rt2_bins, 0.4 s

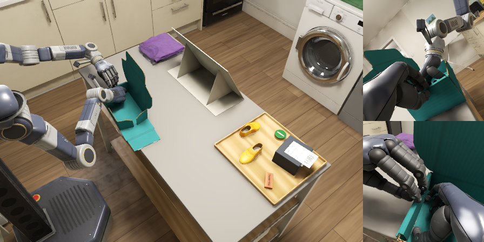R 514 98 15, 2 51 -86, 100 -4 0, 42, tips 15 8 117, 15 85 118, 6 44 74, -10 40 66, -21 39 60. L 514 124 72, 1 -69 -73, 2 73 -69, 5, tips 16 -41 123, 21 -60 126, 3 -62 126, -13 -58 122, -27 -54 109. Base. Camera 141 -994 1111, 38 53 -76, 81 -59 0

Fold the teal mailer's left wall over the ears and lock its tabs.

0 128 128 128 128 128 128 145 128 128 128 128 128 128 128 128 128 128 128 128 128 128 128 128 128 127 128 128 128 255 128 128 128 128 128 128 128 128 128 129 127 128 128 128 128 128 128 128
